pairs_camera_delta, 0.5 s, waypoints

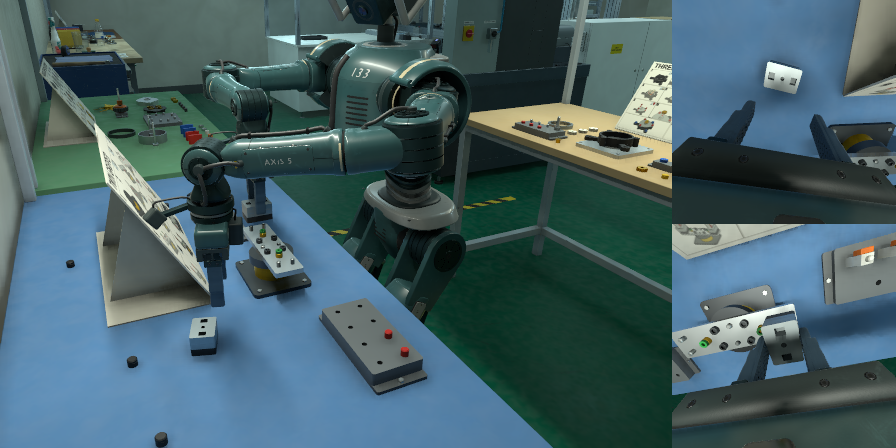R -168 -42 1120, 0 91 42, -42 -38 82, 40. L -190 99 858, -1 91 41, -15 -40 90, 74. Base. Camera 556, 1 -91 -42

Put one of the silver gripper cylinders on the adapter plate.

R: position x=-2 y=+10 z=+4 rotation rx=-0.9 ry=-0.1 rz=+0.2 grip=-10 | L: position x=+0 y=+0 z=+0 | base forward=+0 left=+0 turn_left=+0.0
